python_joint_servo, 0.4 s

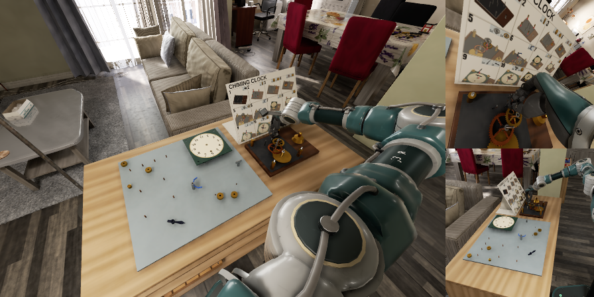R joints 83 109 -107 92 54 -38 61, 326 -683 107, 4 -4 -100, 60 -80 5, 4, tips 14 35 125, 24 53 126, 6 54 126, -10 42 58, -21 41 52. Torso joints 654. Base. Head -49 47. Camera 103 -66 645, 45 -51 -73, -75 -66 0
arm.servo_j([1.453, 1.895, -1.876, 1.613, 0.934, -0.662, 1.061])
arm.gripper.move(0.004)
arm.move_thumb(0.014, 0.035, 0.125)
arm.move_index(0.024, 0.053, 0.126)
arm.move_middle(0.006, 0.054, 0.126)
arm.move_ring(-0.010, 0.042, 0.058)
arm.move_little(-0.021, 0.041, 0.052)
torso.move(0.654)
base.move(0.000, 0.000, 0.000)
head.move(-0.849, 0.822)

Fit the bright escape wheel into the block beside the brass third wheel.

arm.servo_j([1.450, 1.888, -1.893, 1.603, 0.925, -0.643, 1.080])
arm.gripper.move(0.000)
arm.move_thumb(0.016, 0.043, 0.123)
arm.move_index(0.022, 0.047, 0.124)
arm.move_middle(0.006, 0.052, 0.124)
arm.move_ring(-0.011, 0.042, 0.058)
arm.move_little(-0.021, 0.041, 0.053)
head.move(-0.847, 0.822)
